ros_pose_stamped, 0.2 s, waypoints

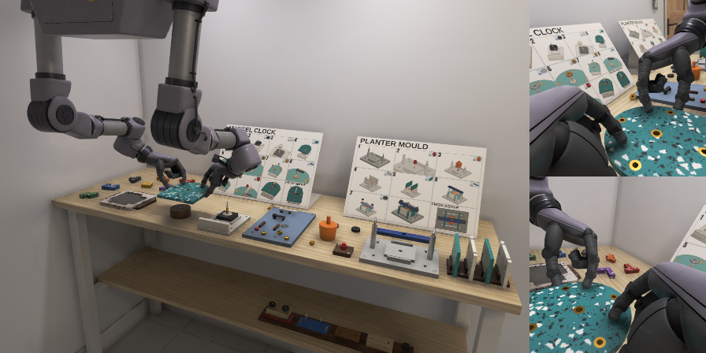R 313 -55 105, -17 51 -84, 77 60 21, 22, tips 14 20 124, 23 71 126, 5 44 74, -11 40 66, -27 38 59. L 313 68 105, -17 -51 -84, -77 60 -21, 21, tips 14 -21 125, 23 -71 125, 5 -43 74, -11 -40 66, -27 -38 59. Base. Camera -710 -714 511, 88 38 -28, 40 -91 2
right_pose: {position: {x: 0.3135, y: -0.0554, z: 0.1046}, orientation: {x: -0.394, y: -0.876, z: -0.206, w: 0.187}}
right_gripper: {position: 0.0221}
right_thumb: {thumb_x: 0.0141, thumb_y: 0.0205, thumb_z: 0.1242}
right_index: {index_x: 0.0227, index_y: 0.0715, index_z: 0.1258}
right_middle: {middle_x: 0.0050, middle_y: 0.0436, middle_z: 0.0740}
right_ring: {ring_x: -0.0113, ring_y: 0.0404, ring_z: 0.0657}
right_little: {little_x: -0.0271, little_y: 0.0379, little_z: 0.0591}
left_pose: {position: {x: 0.3133, y: 0.0679, z: 0.1051}, orientation: {x: 0.395, y: -0.875, z: 0.207, w: 0.188}}
left_gripper: {position: 0.0214}
left_thumb: {thumb_x: 0.0140, thumb_y: -0.0208, thumb_z: 0.1247}
left_index: {index_x: 0.0226, index_y: -0.0711, index_z: 0.1255}
left_middle: {middle_x: 0.0050, middle_y: -0.0434, middle_z: 0.0739}
left_ring: {ring_x: -0.0113, ring_y: -0.0403, ring_z: 0.0657}
left_little: {little_x: -0.0271, little_y: -0.0377, little_z: 0.0591}
base: {forward: 0.0000, left: 0.0000, turn_left: 0.000}

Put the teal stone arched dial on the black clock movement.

right_pose: {position: {x: 0.3133, y: -0.0535, z: 0.1054}, orientation: {x: -0.396, y: -0.874, z: -0.209, w: 0.190}}
right_gripper: {position: 0.0074}
right_thumb: {thumb_x: 0.0211, thumb_y: 0.0314, thumb_z: 0.1222}
right_index: {index_x: 0.0228, index_y: 0.0714, index_z: 0.1256}
right_middle: {middle_x: 0.0050, middle_y: 0.0436, middle_z: 0.0738}
right_ring: {ring_x: -0.0115, ring_y: 0.0404, ring_z: 0.0658}
right_little: {little_x: -0.0274, little_y: 0.0378, little_z: 0.0592}
left_pose: {position: {x: 0.3133, y: 0.0637, z: 0.1058}, orientation: {x: 0.398, y: -0.873, z: 0.209, w: 0.189}}
left_gripper: {position: 0.0064}
left_thumb: {thumb_x: 0.0210, thumb_y: -0.0316, thumb_z: 0.1227}
left_index: {index_x: 0.0231, index_y: -0.0706, index_z: 0.1255}
left_middle: {middle_x: 0.0050, middle_y: -0.0434, middle_z: 0.0740}
left_ring: {ring_x: -0.0114, ring_y: -0.0402, ring_z: 0.0655}
left_little: {little_x: -0.0273, little_y: -0.0375, little_z: 0.0587}
base: {forward: 0.0032, left: -0.0493, turn_left: 0.001}
